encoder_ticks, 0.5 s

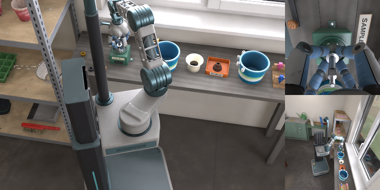R joints -43 -63 26 95 0 59 83, 67 513 111, 0 0 -100, 92 39 0, 27, tips 0 -23 157, 22 0 158, 0 23 157, -23 0 157. Torso joints 519. Base. Camera -66 -921 1494, 11 61 -79, 98 -19 -1
1555,1336,2349,3124,2047,2716,2993,27,0,-23,157,22,0,158,0,23,157,-23,0,157,519,0,0,2048

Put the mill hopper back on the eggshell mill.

1534,1366,2264,3059,2054,2864,2977,56,0,-39,157,39,0,157,0,39,157,-39,0,157,519,0,0,2048
